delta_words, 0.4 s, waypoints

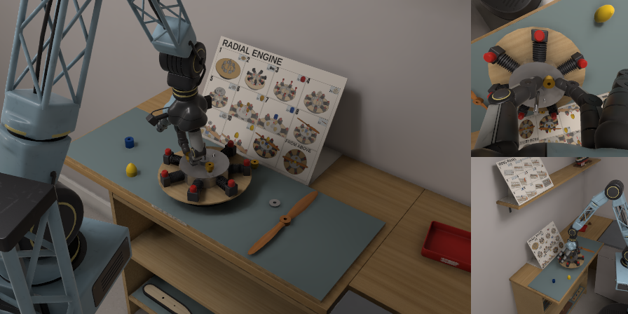R -108 830 1161, 1 100 7, -47 -6 88, 21, tips 0 -24 176, 30 121 160, 0 20 177, -30 121 160. Base. Camera 1844, 1 59 81, 100 -1 0

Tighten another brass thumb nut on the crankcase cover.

R right 0 cw 7 close 19t500511496i500494504m500484494r500496503 B500500500
